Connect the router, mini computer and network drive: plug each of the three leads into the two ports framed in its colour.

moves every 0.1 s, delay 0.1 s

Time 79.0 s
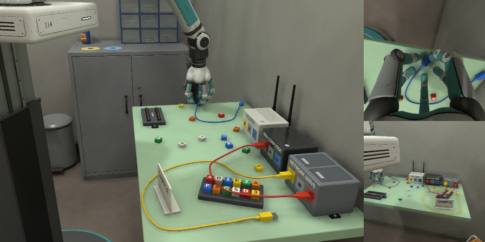C523 R515613570503599512585504447044t500470647i529491647m517524646r482524647l472491647e461473519

R499505499
R499502499t500502500m500499500r501499500l502501500
Rt500505500m498497500r503496500l505502500
R498502499500499500500t500508500m495494500r505493500l508503500
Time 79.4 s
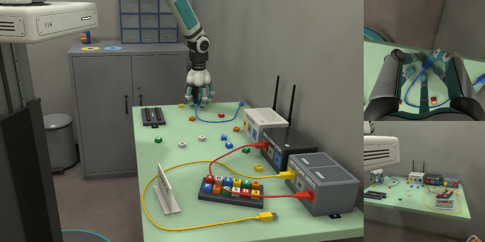C523 R515615570503599512585504447043t500470647i529491646m517524646r482524647l472491647e461475520

R498502498501499500500t500510500m494492500r507491500l510503500
R498502498501500500500t500511500m493491500r507490500l511503500
Rt500500499i497501499m499499499r501498498l502501498
R498502498501500500500t500500498i492503498m498498497r502497496l504501496
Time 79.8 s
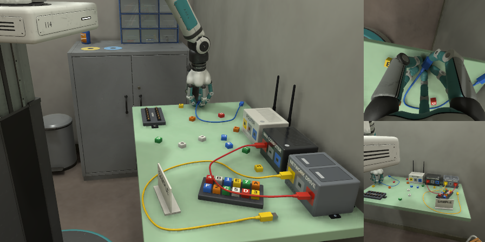C523 R515615570504599514585504448023t500481647i529491646m512516647r488516647l481494647e462475519

Ri492503497
R497501497501500500500t500505499i489504498m497495498r504495498l506502498
R497501498501500500500t500505499i491503498
R498501498502500499500i491503498m498496499r504495498
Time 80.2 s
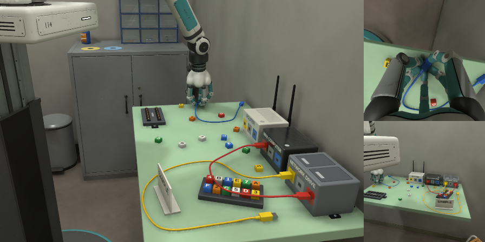C523 R515615570504599516585505448019t500482645i525492645m510514644r489514644l484495644e462474519

Rt500503499i491503497m497496498r504495497l506502497
R498502498501500500500t500503498i489503496m497495497r505493496l507503496
R498502498501500500500t500504498i488504495m496494496r506492495l508503495
Rt500505498i487504495m495493496l509503495
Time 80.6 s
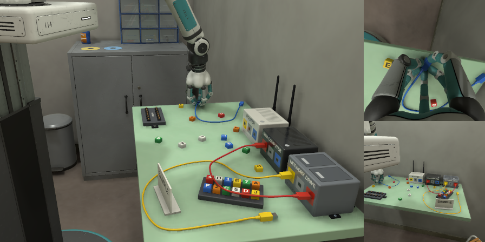C523 R515615570505598519585506448015t500486644i524492646m509513644r490513645l485495645e462474518

Rt500505497i486505494m495493495r507491494l510504495
Rt500506497i485505493m494492495r508490493l511504494
R497501498t500507496i485505493m493491494r508489493l512505493
R497500498i485505493m493490493r509488492l513505492
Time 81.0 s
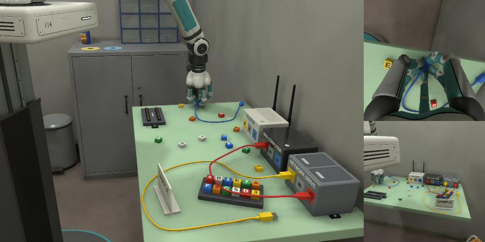C523 R515615570505598520585506448014t500486644i522493645m509512644r491513645l486495644e462473518

R498496498t500508496i484505493l514505492
R498490496500501500500i484505492
R499483493500503499500m492490493r509488492
R501478484499505498500t500505498i489504495m495494496r505492495l509503496
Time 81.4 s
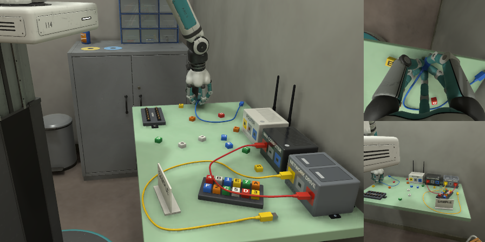C523 R515613569506598520585506447013t500486644i522492646m509512644r492513645l487495644e462471518

R502478474499506498500
R504479466499508498500t500505497r506491495
R504480460499510498500i488504495m494493496
R505480457499511497500
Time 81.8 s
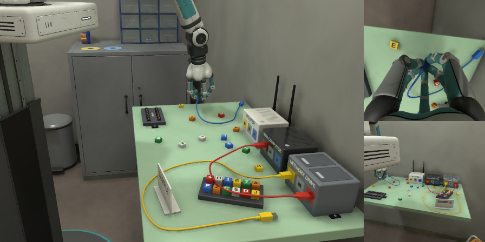C523 R517604557511598518578503438014t500486645i522492646m509512644r491513645l486495645e462460513

R505481454499511497500i488504494
R505482454500512497500t500506497i487505493m494492494r506490494l511504494
R505483453500512497500i488505494m494493495l510504495
R504482453500512497500
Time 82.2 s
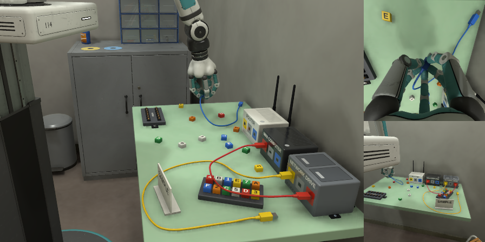C523 R520596537518597515567499425013t500486645i522492646m509512645r491513645l486495645e462449503

R502482453500512496500
R499482453500512496500
R497483453501512497500
R496483453501512497500t500507496i486505493m493491494r507489493l512505493
